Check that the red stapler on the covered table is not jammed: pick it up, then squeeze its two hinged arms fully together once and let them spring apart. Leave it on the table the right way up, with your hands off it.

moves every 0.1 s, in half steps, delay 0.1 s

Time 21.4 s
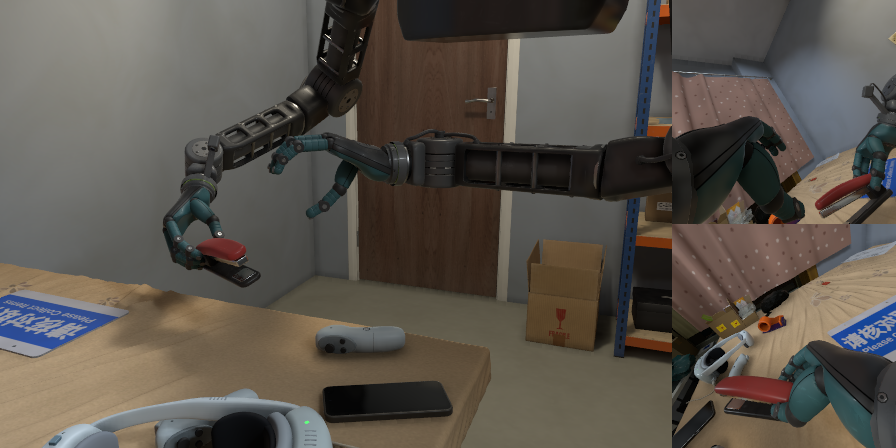C514 R449565485562555444426518435024t515527624i522568625m504564625r487564621e501504583 L488534466420557484555582518074t515498624i521409625m504408625r488408621e614520424

R482528502486466513500
R483526500486466513500
R486528500486464513500
R486528500486464513500
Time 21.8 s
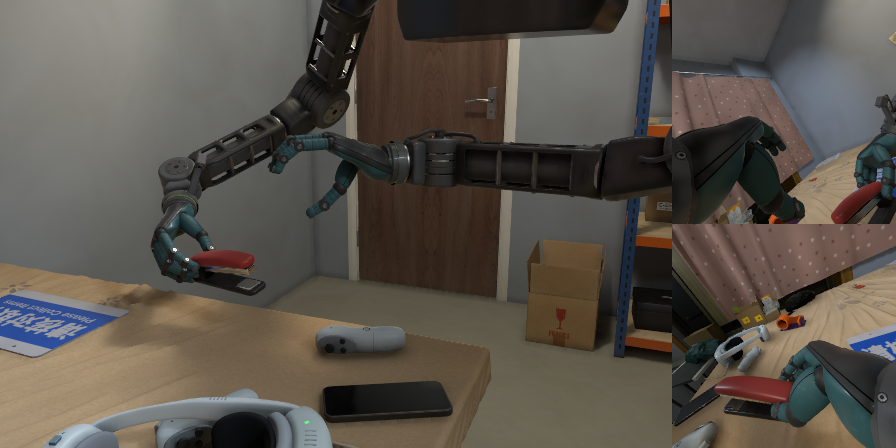C514 R446571485569556455443505418024t515527624i522568625m504564625r487564621e493509573 L488534466420557484555582518074t515498624i521409625m504408625r488408621e614520424

R486528500486464513500
R488528499486466513500
R488530499486466513500
R491530499486466513500
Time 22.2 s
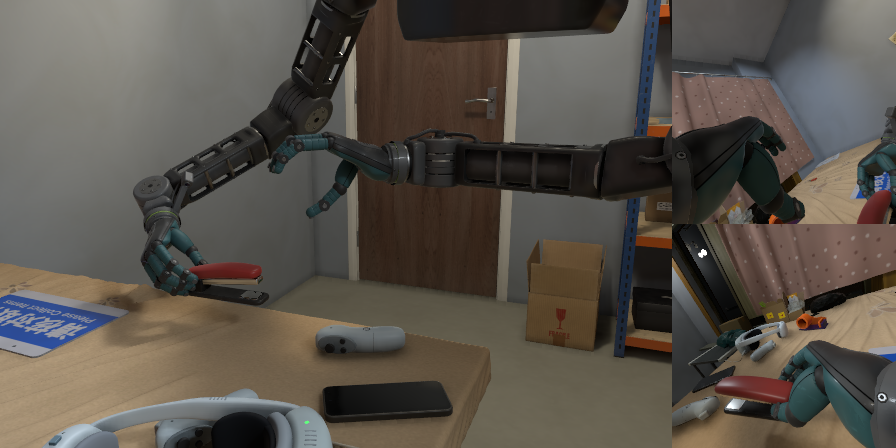C514 R444577486574559467464492407024t515527624i522568625m504564625r487564621e484512563 L488534466420557484555582518074t515498624i521409625m504408625r488408621e614520424

R491530499488470511500
R493532500492476509500
R494538501497486505500
R496538499499494502500
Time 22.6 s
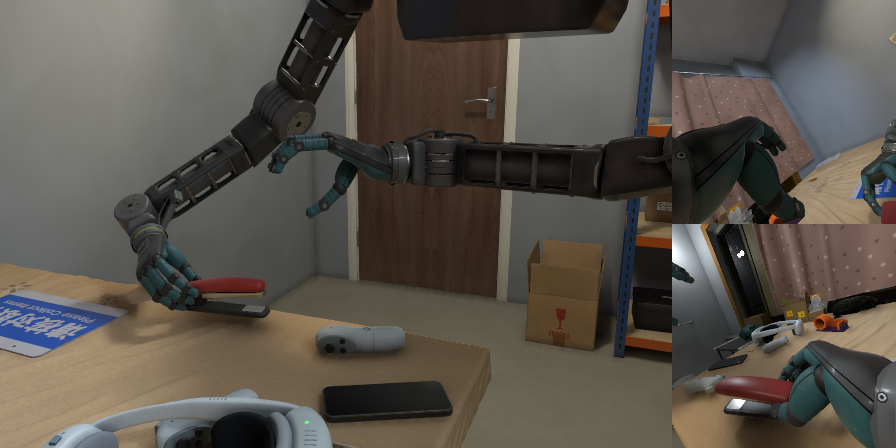C514 R442584486575562475481484403024t515527624i522568625m504564625r487564621e477513552 L488534466420557484555582518074t515498624i521409625m504408625r488408621e614520424

R498532499
R500522500
R500512500
hold
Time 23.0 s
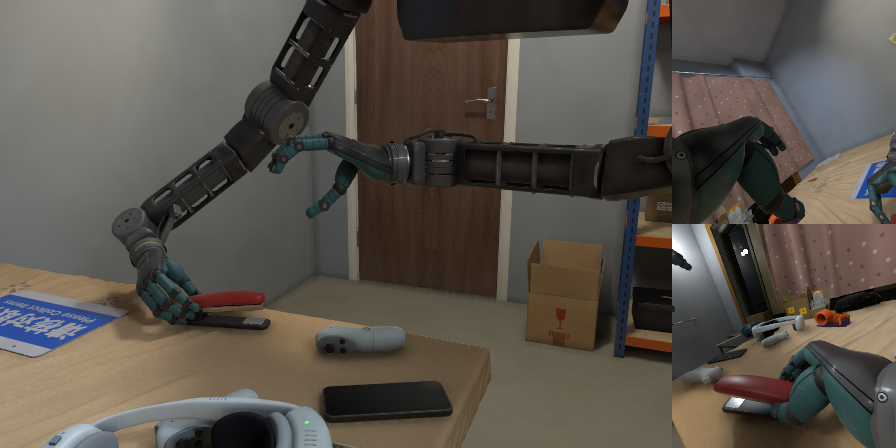C514 R442589486575562476482484403024t515527624i522568625m504564625r487564621e475513546 L488534466420557484555582518074t515498624i521409625m504408625r488408621e614520424

hold
hold
Rt502517496i499489497m500496499r500498500
Rt500499500i500499500m500499500r500499500
Rt500498500i500502500m500502500r500502500
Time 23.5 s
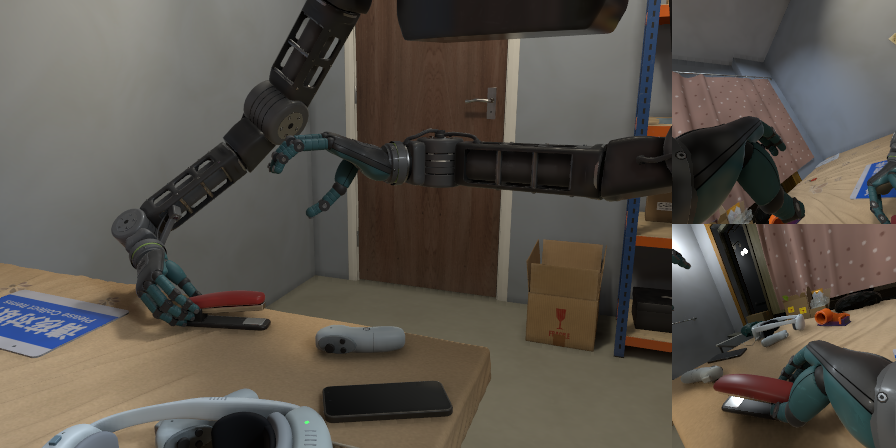C514 R442589486575562476482484403026t516526625i522568625m504564626r487564622e474513546 L488534466420557484555582518074t515498624i521409625m504408625r488408621e614520424

R502502501t500497500i500504500m500504500r500505500
Rt500491499i500510500m500512499r500511500
Rt499479499i499524499m500522499r500516501
Rt499483500i499517500m500519500r501513501
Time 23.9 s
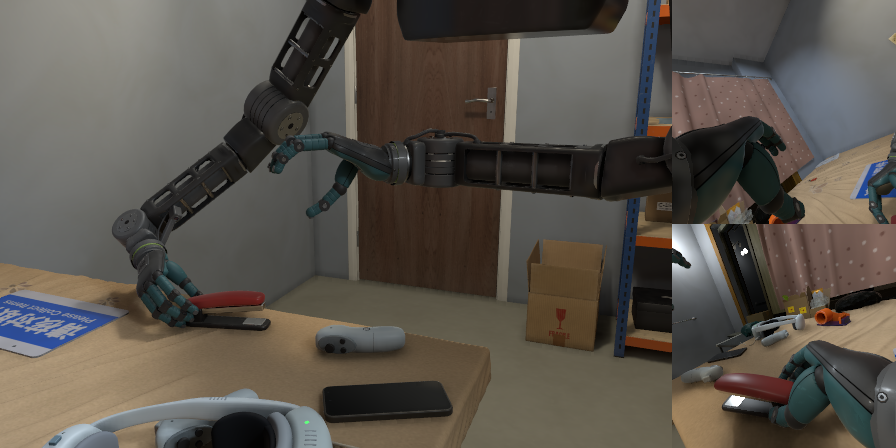C514 R442589486575562476482484403048t516516624i522581626m504576625r487575622e475513546 L488534466420557484555582518074t515498624i521409625m504408625r488408621e614520424

Rt499490500i499507500r500513500
Rt500498500r500508499
hold
R494488501
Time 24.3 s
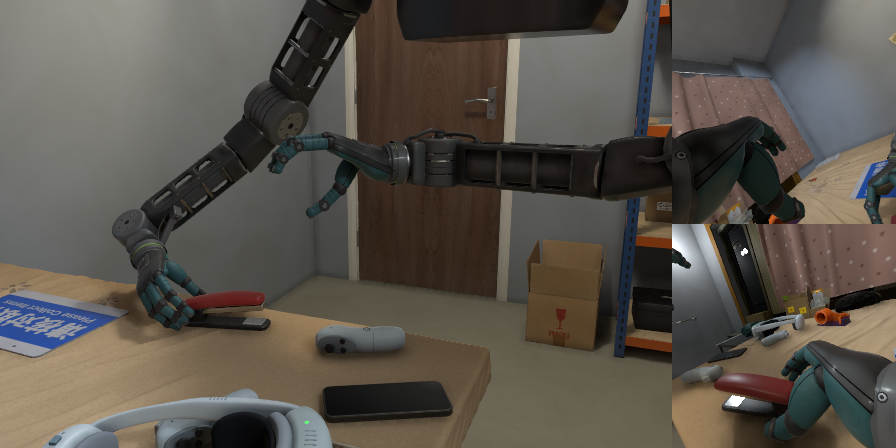C514 R442589486575562476482484403067t515506624i521588626m504588625r487587622e475513546 L488534466420557484555582518074t515498624i521409625m504408625r488408621e614520424

R483470503
R469444506
R457424509
R447414510e476472535
